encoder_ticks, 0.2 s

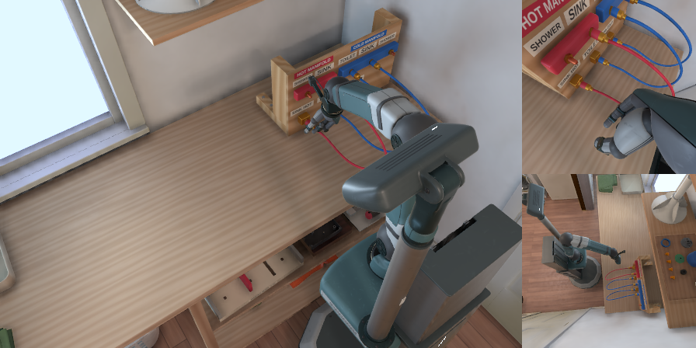R joints 14 2 118 44 89, 511 -77 192, 35 53 -77, -1 -82 -57, 11, tips 15 29 124, 15 65 125, 7 43 74. Torso joints 537. Base. Camera -252 579 1273, 53 -31 -79, -57 -82 -5
2206,2075,3386,2546,3056,11,15,29,124,15,65,125,7,43,74,537,0,0,2048

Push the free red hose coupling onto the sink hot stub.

2174,2032,3398,2579,3063,11,15,29,124,15,65,125,7,43,74,537,0,0,2048
